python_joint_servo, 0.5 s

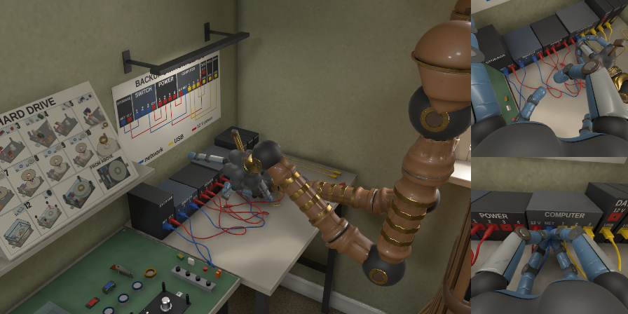R joints 87 -19 -82 84 -13 -2 126, 794 -106 55, 98 -3 -19, -15 -73 -66, 1, tips 0 -11 176, 13 0 177, 1 10 178, -10 -1 179. L joints -2 1 3 128 21 -85 113, 662 144 224, 65 -36 -67, 8 -85 53, 28, tips 0 24 163, 146 0 157, 0 -24 163, -146 0 157. Torso joints 456. Base. Camera -12 1209 1011, 45 -74 -49, -85 -52 0
right.servo_j([1.519, -0.336, -1.438, 1.460, -0.227, -0.040, 2.200])
right.gripper.move(0.001)
right.move_thumb(0.000, -0.011, 0.176)
right.move_index(0.013, 0.000, 0.177)
right.move_middle(0.001, 0.010, 0.178)
right.move_ring(-0.010, -0.001, 0.179)
left.servo_j([-0.039, 0.020, 0.049, 2.230, 0.373, -1.486, 1.965])
left.gripper.move(0.028)
left.move_thumb(0.000, 0.024, 0.163)
left.move_index(0.146, 0.000, 0.157)
left.move_middle(0.000, -0.024, 0.163)
left.move_ring(-0.146, 0.000, 0.157)
torso.move(0.456)
base.move(0.000, 0.000, 0.000)

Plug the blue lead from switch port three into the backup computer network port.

right.servo_j([1.516, -0.336, -1.435, 1.461, -0.222, -0.039, 2.196])
right.gripper.move(0.000)
right.move_thumb(0.000, 0.003, 0.168)
right.move_index(-0.010, 0.000, 0.162)
right.move_middle(0.000, -0.016, 0.160)
right.move_ring(0.014, 0.000, 0.161)
left.servo_j([-0.039, 0.019, 0.049, 2.232, 0.373, -1.486, 1.965])
left.move_index(0.145, 0.000, 0.158)
left.move_ring(-0.146, 0.000, 0.158)
base.move(0.001, 0.000, 0.000)
